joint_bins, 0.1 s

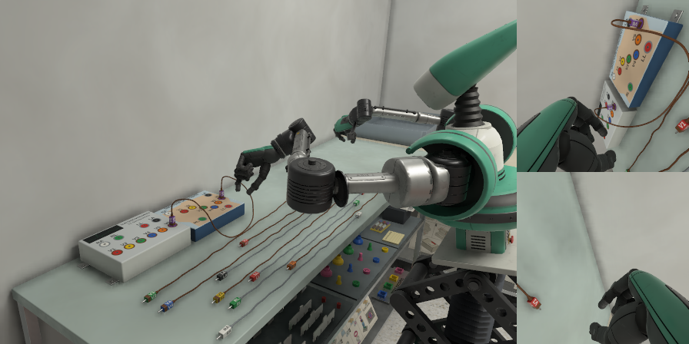R joints 86 69 -70 114 34 -92 24, 550 -405 970, -1 -68 -73, 100 -1 0, 12, tips 15 28 124, 15 66 126, 7 44 74, -10 40 66, -21 39 59. L joints 99 50 -85 113 37 -105 38, 555 271 977, -1 68 -73, -100 -1 0, 11, tips 15 -28 124, 15 -66 125, 6 -43 74, -10 -40 66, -21 -39 60. Torso joints 192. Base. Camera -101 1142 1419, 54 -77 -34, -82 -58 2

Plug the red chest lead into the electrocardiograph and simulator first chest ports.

128 128 128 128 128 128 128 32 128 128 128 128 128 128 128 128 128 128 128 128 128 128 128 128 128 128 128 128 128 128 31 128 128 128 128 128 128 128 128 128 128 128 128 128 128 128 128 128 125 128
